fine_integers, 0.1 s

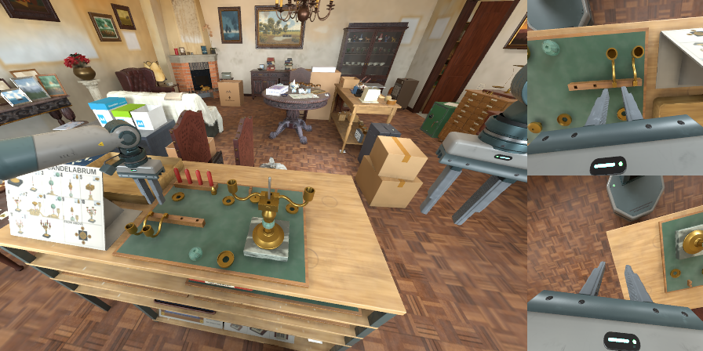R 417 -377 1148, 0 0 -100, 49 87 0, 46. L 588 420 980, 0 0 -100, 3 100 0, 30. Base. Camera 142 4 1444, 80 3 -60, 4 -100 0
41695,-37661,114807,-7883,-30397,30,4637,58834,41999,97994,-547,-31369,-30,3010,0,0,0

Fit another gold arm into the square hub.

41682,-37684,114797,-7883,-30396,27,4637,58814,42008,93073,-1609,-31404,101,3010,-2,16,1
